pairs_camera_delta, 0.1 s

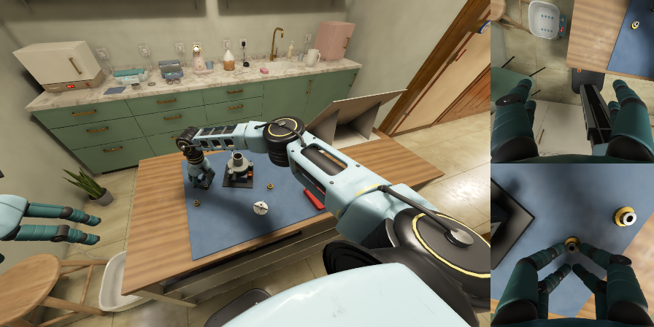R -176 77 684, 0 69 72, -74 49 -46, 17, tips 19 -16 131, 19 17 130, -19 7 132, -19 -10 132. L -329 139 266, 0 69 73, 88 -34 33, 112, tips 19 66 131, 19 -66 131, -19 -66 131, -19 66 131. Base. Head -28 47. Camera 585, 0 -69 -73

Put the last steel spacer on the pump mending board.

R: position x=+1 y=-17 z=-16 rotation rx=+0.5 ry=+0.4 rz=+0.4 grip=+36 thumb thumb_x=+0 thumb_y=-18 thumb_z=+0 index index_x=+0 index_y=+21 index_z=+0 middle middle_x=+0 middle_y=+24 middle_z=-1 ring ring_x=+0 ring_y=-22 ring_z=-1 | L: position x=+0 y=+0 z=+0 | base forward=+0 left=+0 turn_left=+0.0 | head pan=+0.2 tilt=+0.0
